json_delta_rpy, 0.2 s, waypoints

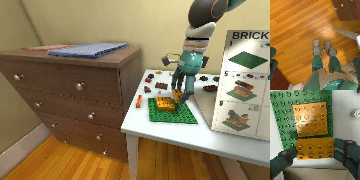R 245 -380 68, 1 -1 -100, 60 -80 2, 57, tips 0 -37 145, 12 37 147, -12 37 146. L 348 132 390, 0 0 -100, 0 -100 0, 126, tips 0 75 145, 12 -74 147, -12 -74 147. Base. Head -46 32. Camera 169 -64 257, 59 -61 -53, -72 -70 0

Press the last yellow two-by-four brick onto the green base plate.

{"right": {"position": {"x": -1.0, "y": 2.0, "z": -7.9}, "rotation": {"roll": 0.1, "pitch": -0.1, "yaw": 0.5}, "grip": 0.33, "thumb": {"thumb_x": 0.0, "thumb_y": 31.9, "thumb_z": -10.1}, "index": {"index_x": 0.0, "index_y": -27.9, "index_z": -6.9}, "middle": {"middle_x": 0.0, "middle_y": -27.9, "middle_z": -6.9}}, "left": {"position": {"x": 0.5, "y": 0.0, "z": -0.2}}, "base": {"forward": -0.2, "left": 0.0, "turn_left": 0.0}, "head": {"pan": 0.1, "tilt": 0.0}}
